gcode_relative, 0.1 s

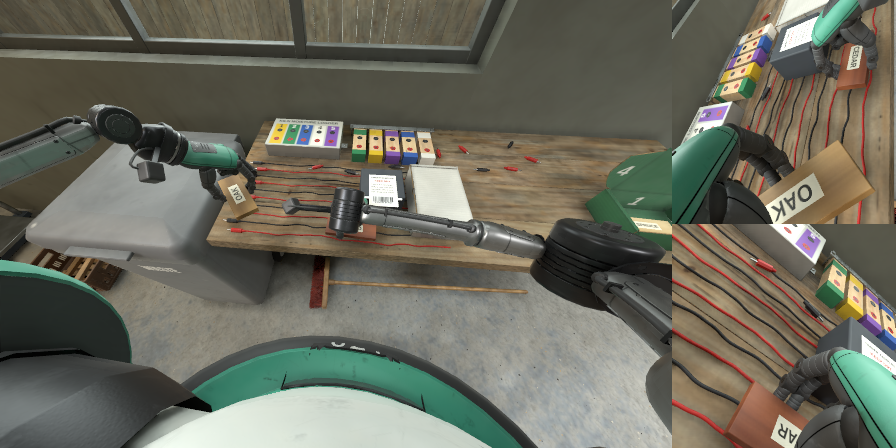R 420 44 44, -1 0 -100, 100 2 -1, 45, tips 15 15 124, 24 75 125, 7 74 125, -10 41 57, -22 41 52. L 409 287 146, 0 0 -100, -65 76 0, 44, tips 14 -16 124, 23 -75 125, 6 -75 125, -10 -42 56, -22 -42 51. Base. Head 8 53. Camera 93 11 528, 56 8 -83, 14 -99 -1

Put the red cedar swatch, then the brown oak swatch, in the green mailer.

T1 G91 G1 X-4.1 Y-1.6 Z21.3 A0.0 B0.0 C0.0 S30.1
T1 M100 (middle) -0.2 -1.3 -0.3
T2 G91 G1 X0.0 Y0.0 Z0.0 A0.0 B0.0 C0.0 S29.7
